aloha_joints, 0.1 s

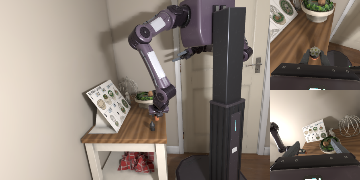R joints -17 22 -3 132 -70 -2 -128, 317 13 380, 17 96 -23, 88 -26 -40, 110. L joints -43 65 -68 83 63 17 -123, 80 381 65, 71 -26 -66, -34 -94 0, 35. Torso joints 930. Base. Camera -665 810 448, 90 -37 -24, -40 -91 -12
[-0.742, 1.143, -1.182, 1.450, 1.093, 0.288, -2.139, 0.32, -0.297, 0.389, -0.054, 2.303, -1.214, -0.039, -2.230, 1.00, 0.930, 0.000, 0.000, 0.000]

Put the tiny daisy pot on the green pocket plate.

[-0.724, 1.294, -1.187, 1.661, 1.054, 0.238, -2.211, 0.00, -0.298, 0.390, -0.052, 2.303, -1.215, -0.037, -2.230, 1.00, 0.930, 0.000, 0.000, 0.000]
